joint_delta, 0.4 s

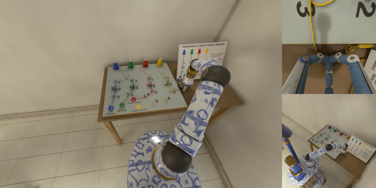R joints 42 51 19 73 -17 58 9, 555 -291 763, 1 0 -100, 87 -49 1, 0, tips 0 -5 134, 6 4 135, -8 4 133. Torso joints 408. Base. Head -6 51. Camera 15 142 1427, 62 -7 -78, -11 -99 0

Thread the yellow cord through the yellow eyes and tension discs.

R500496501499501504499501t500505497i492495494m505497496 B500500500 E501500
